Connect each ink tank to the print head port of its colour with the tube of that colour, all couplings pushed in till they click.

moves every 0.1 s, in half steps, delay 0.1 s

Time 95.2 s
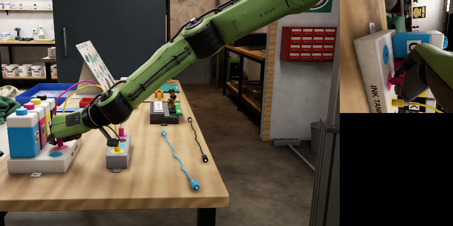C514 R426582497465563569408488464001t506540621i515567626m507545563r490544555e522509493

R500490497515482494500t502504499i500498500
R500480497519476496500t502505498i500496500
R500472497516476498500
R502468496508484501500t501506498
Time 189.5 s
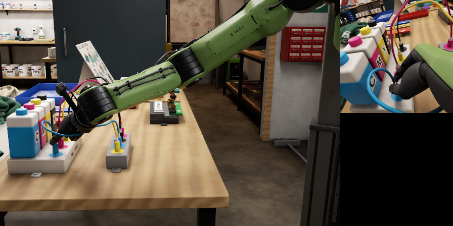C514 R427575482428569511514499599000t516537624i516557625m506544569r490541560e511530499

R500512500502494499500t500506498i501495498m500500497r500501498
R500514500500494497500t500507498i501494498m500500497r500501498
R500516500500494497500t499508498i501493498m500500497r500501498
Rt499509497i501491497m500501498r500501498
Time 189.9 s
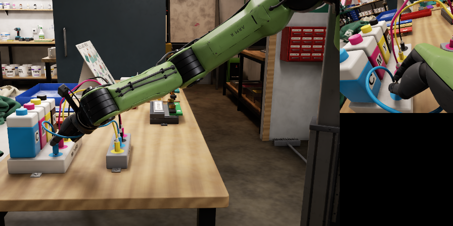C514 R427576482428569509511499599000t517538623i516557625m506544565r490542558e511530500

Rm500501498
hold
R498514501r500500499
Rt499510497i502490497
R498518501500496497500t499511496i502489496
R497522500500494497500
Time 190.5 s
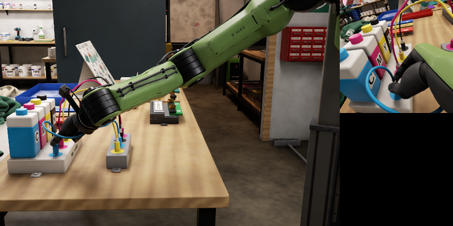C514 R427576482428569508510498600000t518538623i517557625m506545563r490543556e511530500

R497526500500492497500t498511496i501488496
R498530501501492494500
R497526502500494497500
hold
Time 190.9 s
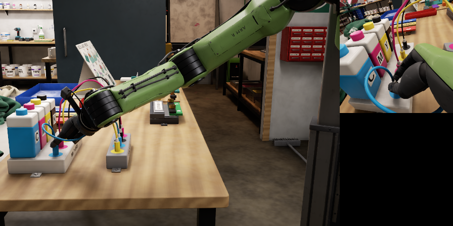C514 R427577482428570505505498600000t518539623i517557625m506545563r490543556e512530501

hold
hold
R499508498498510497500t498508497i501491496r500500501
R502490496499516498500t497495500i499504499m500499504r500498504
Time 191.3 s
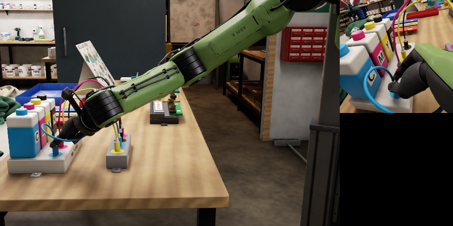C514 R427577482428569504504498600000t519539623i517557625m506545563r490543556e512530502

R517474492507506500500t497480501i498518501m500497506r500498508
R536456488514492499500t498476501i498523501m500499506r500500507
R554440482520480500500t499480501r500499506
R557432473523476500500m500501506
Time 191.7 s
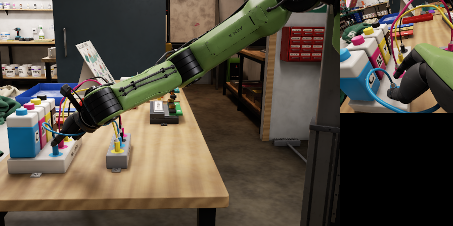C514 R430573480429569510507493599020t516523624i515572626m507543569r490541563e511529503

R556432465522472499500t500497500
R556438458522468499500
R562444456520460500500
R564452459522456499500
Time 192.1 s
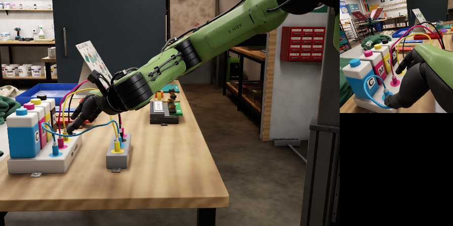C514 R442559474427568506487478597034t515513624i515581625m507544574r490540566e510521511

R564462462523454498500
R561472465524456495500
R562480463522456493500
R565484464521458492500
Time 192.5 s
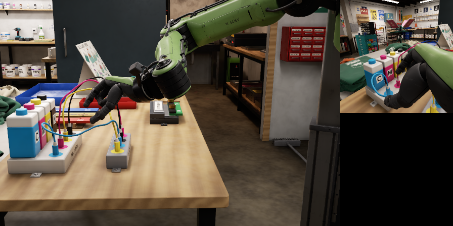C514 R455551465428569494457463583034t515513624i515581625m507544575r490540566e507509517

R565490467516462491500
R563494471510468490500
R554498475504476489500
R543500480500484490500
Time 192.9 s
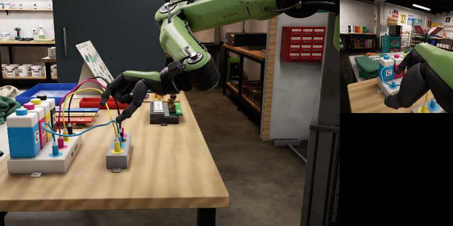C514 R469548458435574483435458563034t515513624i515581625m507544575r490540566e504499517

R527502490
hold
R502500499500500500500
hold
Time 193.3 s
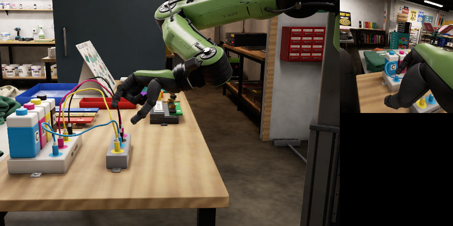C514 R475548456440577479429461558034t515513624i515581625m507544575r490540566e504498517

hold
hold
hold
hold
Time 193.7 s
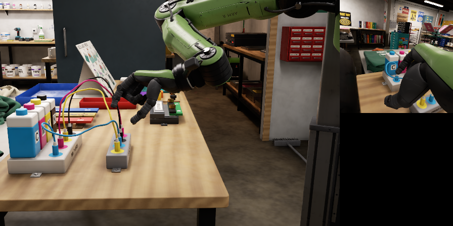C514 R475548455440577479429461558034t515513624i515581625m507544575r490540566e504498517

hold
hold
hold
hold
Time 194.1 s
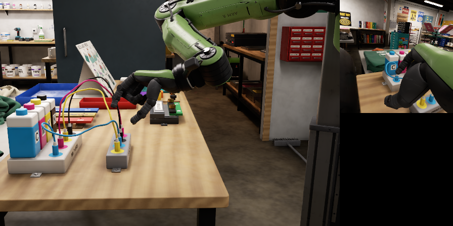C514 R475548455440577479429461558034t515513624i515581625m507544575r490540566e504498517

done
